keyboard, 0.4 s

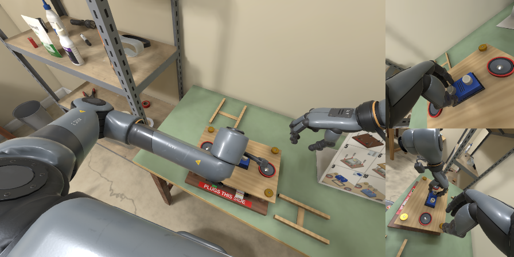R 310 404 255, 1 100 -1, -76 1 65, 27, tips 16 25 123, 25 69 125, 6 69 124, -13 40 66. L 138 537 303, 0 100 -1, -35 -1 -94, 30, tips 17 -23 124, 26 -70 125, 6 -70 124, -13 -40 67. Base. Camera 1494, 0 80 60, 100 0 0

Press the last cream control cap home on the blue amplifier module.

L> f1 x14 thumb 0 -8 0 index -1 9 0 middle 0 7 0
